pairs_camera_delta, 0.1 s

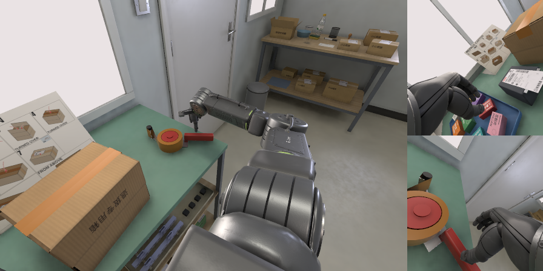R -41 -47 854, 0 75 66, -26 -64 73, 55, tips 12 5 104, 18 73 105, 4 73 105, -11 74 102, -23 74 92. L -509 377 200, -16 56 81, 54 74 -40, 14, tips 13 -26 104, 17 -53 105, 3 -53 105, -11 -53 102, -23 -55 92. Base. Head -63 41. Camera 1436, 0 -75 -66

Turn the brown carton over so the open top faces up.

R: position x=+0 y=-2 z=-2 grip=-1 thumb thumb_x=+0 thumb_y=+0 thumb_z=+0 index index_x=+0 index_y=+0 index_z=+0 middle middle_x=+0 middle_y=+0 middle_z=-1 ring ring_x=+0 ring_y=+0 ring_z=+0 little little_x=+0 little_y=+1 little_z=+0 | L: position x=-1 y=-3 z=-2 grip=+1 thumb thumb_x=+0 thumb_y=+1 thumb_z=+1 index index_x=+0 index_y=+0 index_z=+0 middle middle_x=+0 middle_y=+0 middle_z=+0 little little_x=+0 little_y=-1 little_z=+0 | base forward=+0 left=+0 turn_left=+0.0
